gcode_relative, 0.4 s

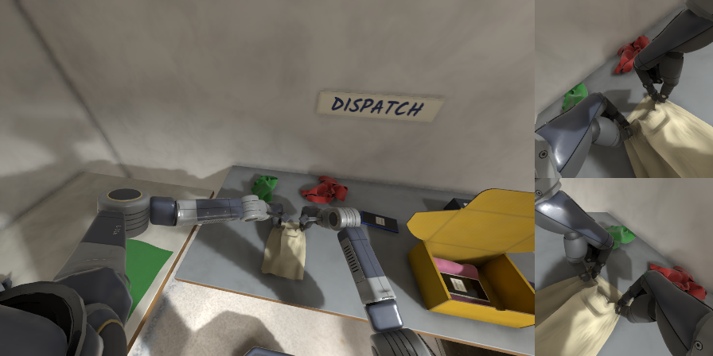R 566 -46 30, -7 21 -97, 94 34 1, 0, tips 15 39 126, 17 53 126, 7 44 63, -10 42 57, -22 42 51. L 564 49 30, -4 -18 -98, -96 27 -1, 0, tips 17 -38 125, 16 -54 126, 7 -45 63, -10 -42 56, -22 -42 51. Base. Head 10 42. Camera 118 15 684, 73 13 -67, 17 -98 0

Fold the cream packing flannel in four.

T1 G91 G1 X-3.7 Y0.0 Z34.3 A0.0 B-1.3 C0.0 S0.0
T1 M100 (ring) -0.1 1.0 -1.0
T2 G91 G1 X-3.7 Y1.0 Z34.9 A0.3 B-1.2 C0.0 S0.0
T2 M100 (ring) -0.1 -1.1 -1.1
